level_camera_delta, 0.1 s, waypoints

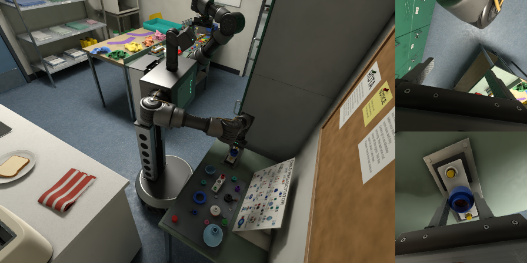R 344 1007 870, 0 100 0, -82 0 57, 50. L 68 445 1335, 0 99 16, -97 -4 24, 110. Base. Camera 1807, 6 69 72, 100 -9 0

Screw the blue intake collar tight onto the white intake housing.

R500499500500575500498 L500501501501502501500 B500500500
